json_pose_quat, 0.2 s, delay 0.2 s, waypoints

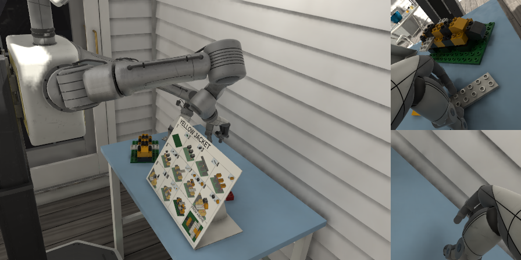R 629 -136 903, 0 0 -100, 98 18 0, 26, tips 14 21 134, 16 80 135, 7 47 80, -11 44 71. L 615 175 746, 0 1 -100, 92 39 0, 13, tips 16 -30 122, 18 -72 123, 7 -47 77, -11 -43 69. Base. Camera -99 -1097 1572, 49 74 -46, 85 -52 6
{"right": {"position": [0.629, -0.136, 0.903], "rotation": [0.001, -0.640, -0.768, -0.001], "gripper": 0.026, "thumb": [0.014, 0.021, 0.134], "index": [0.016, 0.080, 0.135], "middle": [0.007, 0.047, 0.080], "ring": [-0.011, 0.044, 0.071]}, "left": {"position": [0.615, 0.175, 0.746], "rotation": [0.001, -0.554, -0.833, -0.003], "gripper": 0.013, "thumb": [0.016, -0.030, 0.122], "index": [0.018, -0.072, 0.123], "middle": [0.007, -0.047, 0.077], "ring": [-0.011, -0.043, 0.069]}, "base": [0.000, 0.000, 0.000]}

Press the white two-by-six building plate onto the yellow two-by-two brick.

{"right": {"position": [0.629, -0.136, 0.902], "rotation": [0.000, -0.639, -0.769, 0.002]}, "left": {"position": [0.615, 0.175, 0.771], "rotation": [-0.001, -0.551, -0.835, 0.000], "gripper": 0.000, "thumb": [0.016, -0.034, 0.121], "index": [0.018, -0.068, 0.122], "middle": [0.007, -0.047, 0.072], "ring": [-0.011, -0.044, 0.064]}}
